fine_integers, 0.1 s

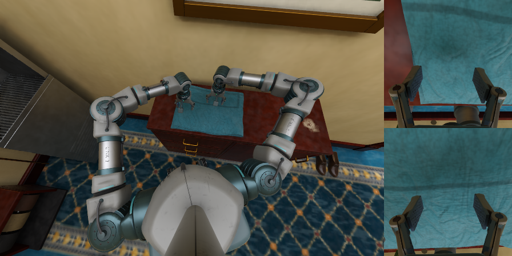R 485 -281 896, -1 -1 -100, -44 -90 1, 78. L 500 -93 898, 1 -1 -100, -45 -89 1, 78. Base. Head -16 68. Camera 93 -21 1579, 36 -10 -93, -28 -96 0
48493,-28068,89587,30494,-7092,-86,7774,49989,-9270,89815,30487,-7220,115,7757,0,0,0,-2800,11852

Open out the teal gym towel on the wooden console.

52638,-25009,90211,30608,-6978,38,7773,48228,-7958,90454,30528,-7092,79,7757,-3,3,-2,-2796,11852
